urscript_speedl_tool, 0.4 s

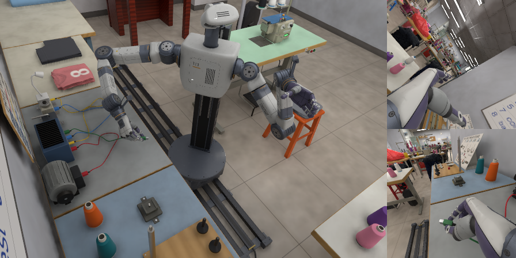R -181 977 887, 68 73 3, 5 0 -100, 1, tips 15 35 124, 16 58 125, 7 44 65, -9 41 58, -21 41 52. L 433 584 742, -51 -13 -85, -86 -1 52, 96, tips 15 12 123, 21 -106 124, 4 -106 125, -13 -107 122, -28 -104 102. Base. Camera 1851, 6 71 70, 100 -8 0

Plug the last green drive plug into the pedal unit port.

speedl(in_tool([-0.010, -0.007, -0.012, -0.06, 0.03, 0.12]), a=5) # right
rq_move(255) # right
set_thumb([0.000, 0.000, 0.000]) # right
set_index([0.000, 0.000, 0.000]) # right
set_middle([0.000, 0.003, -0.001]) # right
set_ring([-0.002, 0.004, -0.003]) # right
set_little([0.000, 0.000, 0.000]) # right
speedl(in_tool([0.000, 0.000, 0.000, 0.00, 0.00, 0.00]), a=5) # left
rq_move(0) # left
set_thumb([0.000, 0.000, 0.000]) # left
set_index([0.000, 0.000, 0.000]) # left
set_middle([0.000, 0.000, 0.000]) # left
set_ring([0.000, 0.000, 0.000]) # left
set_little([0.000, 0.000, 0.000]) # left
set_base([0.000, 0.000, 0.000])
